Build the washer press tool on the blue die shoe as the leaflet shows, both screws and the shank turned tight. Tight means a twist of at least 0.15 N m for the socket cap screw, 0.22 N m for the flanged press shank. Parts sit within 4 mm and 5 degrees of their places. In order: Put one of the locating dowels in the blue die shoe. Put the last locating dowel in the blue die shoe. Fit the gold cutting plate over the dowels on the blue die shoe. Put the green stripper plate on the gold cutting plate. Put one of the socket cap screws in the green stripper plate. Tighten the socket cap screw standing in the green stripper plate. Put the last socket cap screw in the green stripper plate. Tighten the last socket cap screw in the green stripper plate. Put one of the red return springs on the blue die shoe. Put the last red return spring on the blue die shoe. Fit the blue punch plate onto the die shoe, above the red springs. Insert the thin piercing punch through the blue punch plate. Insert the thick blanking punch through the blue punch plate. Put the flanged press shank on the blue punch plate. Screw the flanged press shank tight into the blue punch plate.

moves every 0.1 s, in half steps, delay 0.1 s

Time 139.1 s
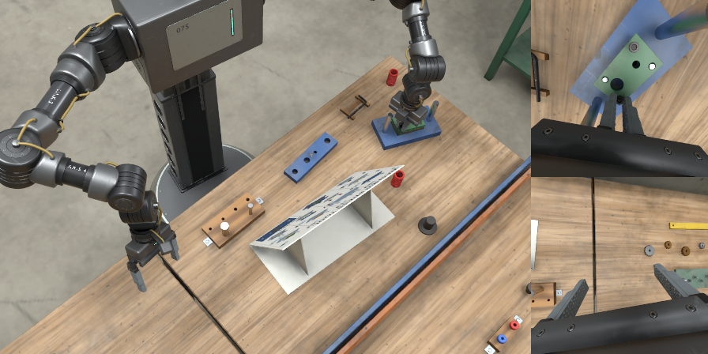C561 R442859377513591460443474422110e377775410 L617910523500600500566500425011e607809574

L503498501500610500500
L503498501499610498500
L503498501499612498500
L503498501500610500500e504484486
L503498501500610500500
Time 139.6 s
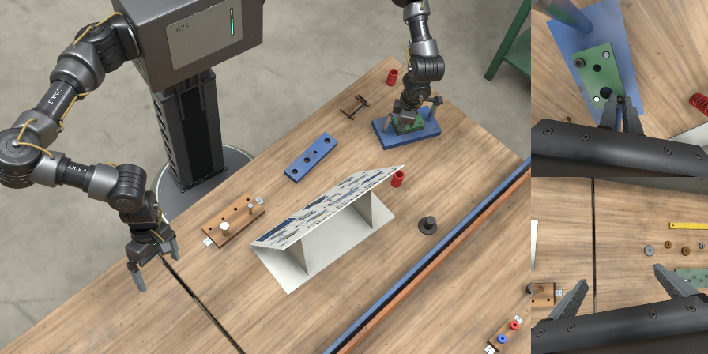C561 R442859377513591460443474422110e377775410 L617910523500600500471500404011e607807573

L502498499499610498500
L502498499499612498500
L502498499500612500500
L502498499500610500500
L502498499500610500500e501484495
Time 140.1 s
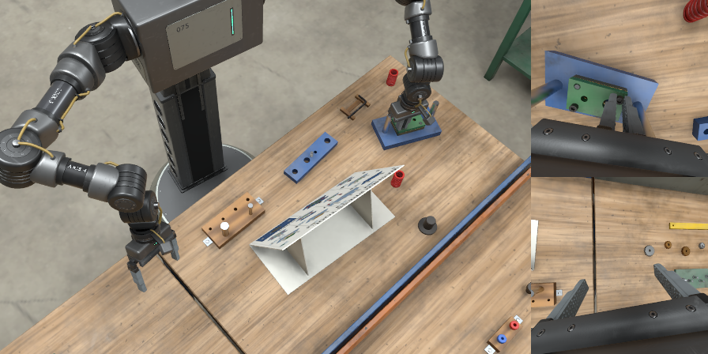C561 R442859378513591460443474422110e377775410 L617910523500600500404500473011e608803571

L501498497500610500500
L501498497500612500500
L501498497498610501500
L499498498498604501510e501484490
L499498498500564500500
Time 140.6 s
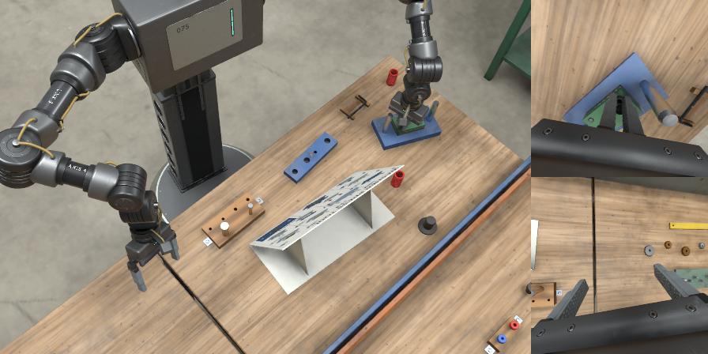C561 R442859378513591460443474422110e377775410 L618910523500600500426500567011e608800569

hold
hold
hold
hold
hold
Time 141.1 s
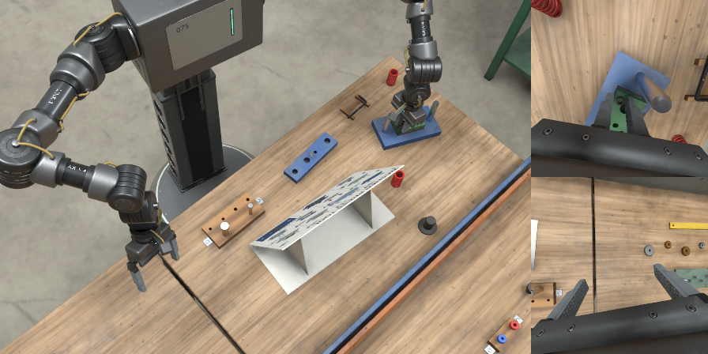C561 R442859377513591460443474422110e377775410 L618910523500600500448500585021e608799567

hold
hold
L500500500500456500500
L500500500500412500500
L501500502500392500500
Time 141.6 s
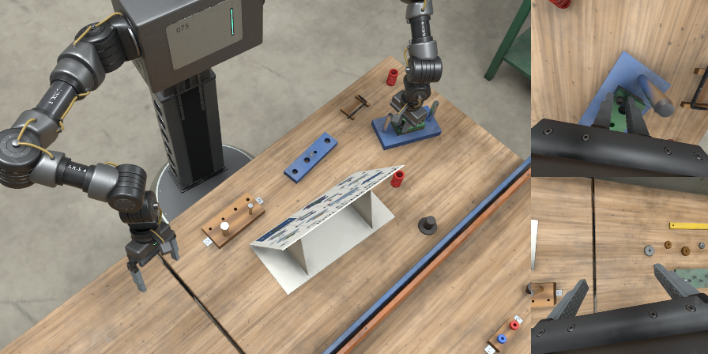C561 R442859377513591460443474422110e377775410 L618910523500600500431500572021e608799568

L501500502500388500500
L500500500499388498500
L499500498499390498500e499508510
L499498498500390500500
L500498500500390500500
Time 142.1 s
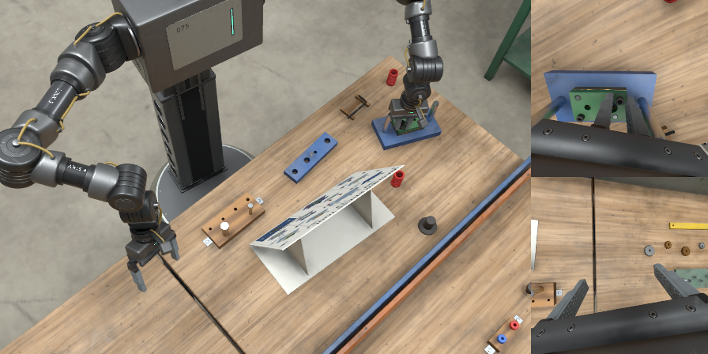C561 R442859378513591460443474422110e377775410 L618910523500600500402500480021e608803570

L499500503500390500500
L498500501500390500500
L500500500500390500500e499506505
L502500499500390500500
L500500500500390500500
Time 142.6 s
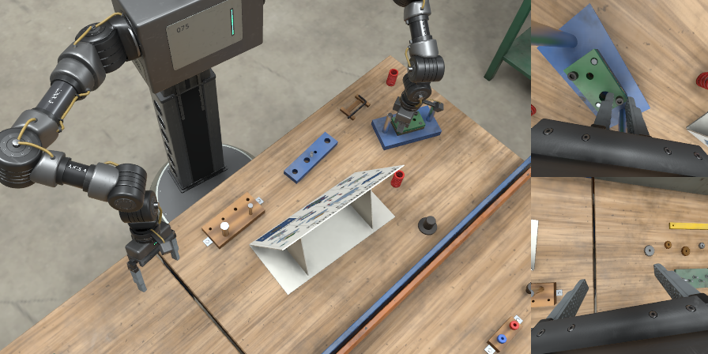C561 R442859378513591460443474422110e377775410 L618910523500600500464500407021e608806572

L500500500500390500500
L500500500500390500500
L500500500500390500500e498508501
L500500500500390500500
L499500498500390500500
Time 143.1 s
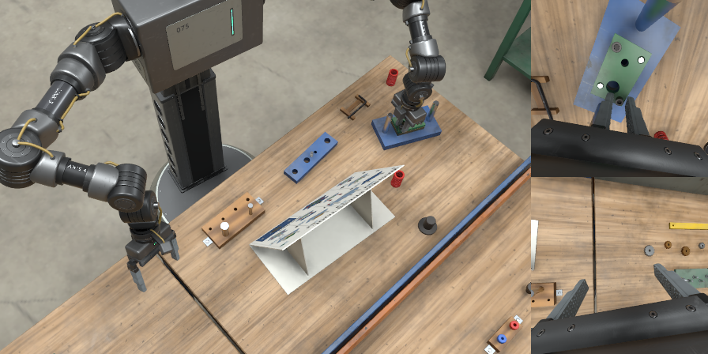C561 R442859378513591460443474422110e377775410 L618910523500600500560500420021e607809574

L498500501500388500500
L500498500500388500500
L500500500500390500500e499502503
L498500501500390500500
L500500500500390500500
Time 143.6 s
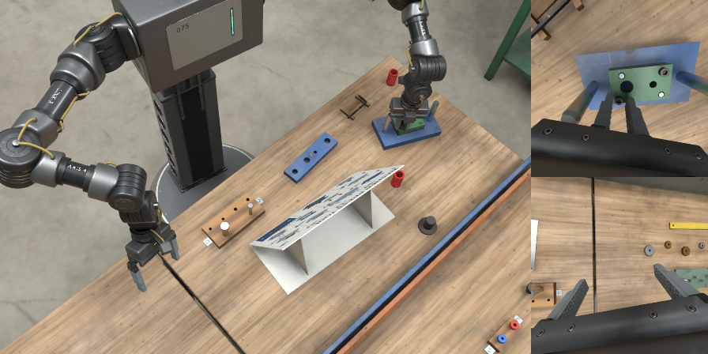C561 R442859378513591460443474422110e377775410 L618910523500600500600500508021e607811575

L500500500500390500500
L500500500500390500500
L498500501500396500479
L500500500500436500500
L500500500500484500500
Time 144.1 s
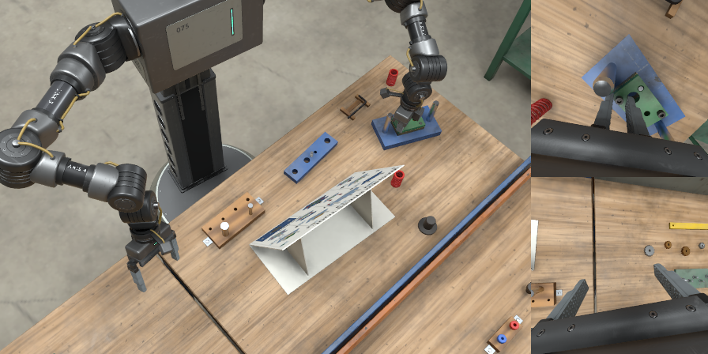C561 R442859378513591460443474422110e377775410 L618910523500600500552500586021e606814576

L500500500500542500500
L498500501500586500500e503484498
L498500501500608500500
L498500501500610500500
L501500502500612500500
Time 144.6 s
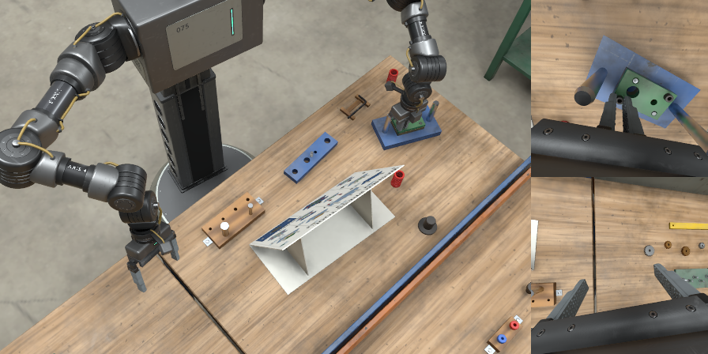C561 R442859377513591460443474422110e377775410 L618910523500600500590500544012e606812575

L501500502500612500500
L501500502502610499500
L501500502502610499500
L501500502500610500500e503486494
L501500502500612500500
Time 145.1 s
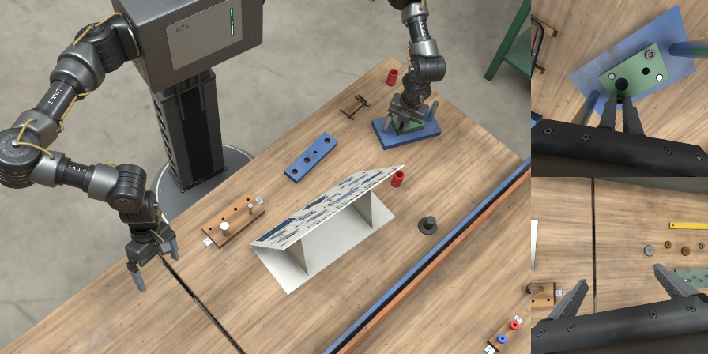C561 R442859377513591460443474422110e377775410 L617910523500600500585500448012e607810574

L503500501502612499500
L503500501502612499500
L503500501500610500500
L503500501500610500500e502486496
L503500501500610500500
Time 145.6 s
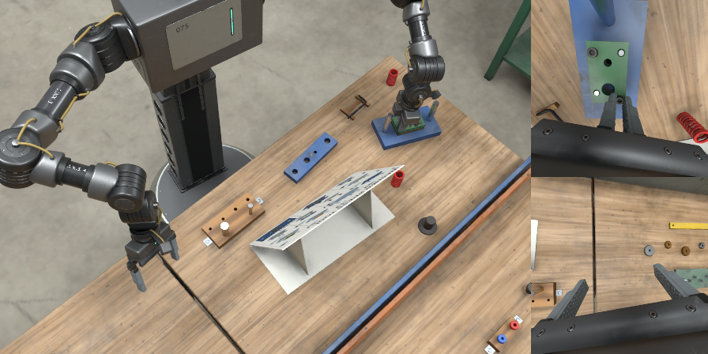C561 R442859378513591460443474422110e377775410 L617910523500600500502500400012e607808573

L503498501500612500500
L502498499499610498500
L502498499499610498500e502484492
L502498499500610500500
L502498499500610500500
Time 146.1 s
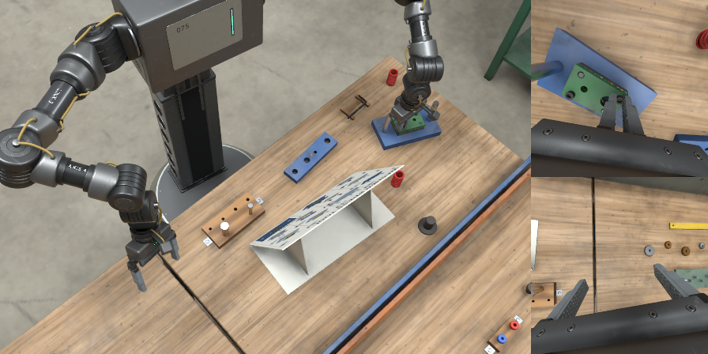C561 R442859378513591460443474422110e377775410 L617910523500600500416500446012e608804571

L502498499500612500500
L502498499500610500500
L501498497500610500500
L501498497500612500500e502484487
L501498497500612500500
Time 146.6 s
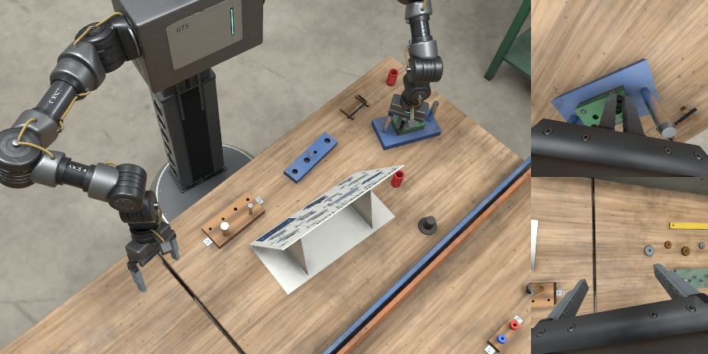C561 R442859378513591460443474422110e377775410 L618910523500600500409500542012e608802570

L499498498500602500510
L499498498500564500500
L499498498500516500500
L499498498500456500500
L499500503500410500500
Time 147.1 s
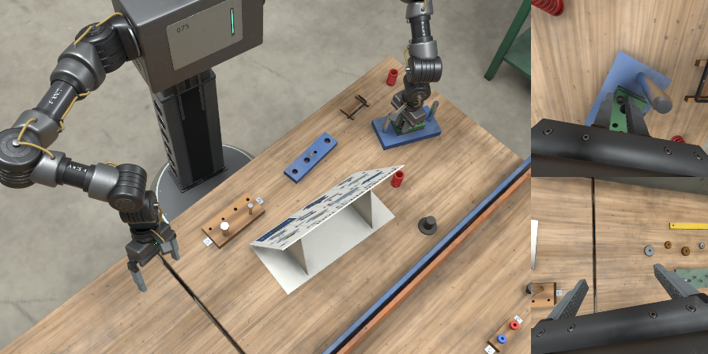C561 R442859378513591460443474422110e377775410 L618910523501600500443500582022e608799568

L499500503500388500500e499510510
L499502503500384500500
L500500500500384500500
L500500500500386500500
L500500500500386500500e499508505
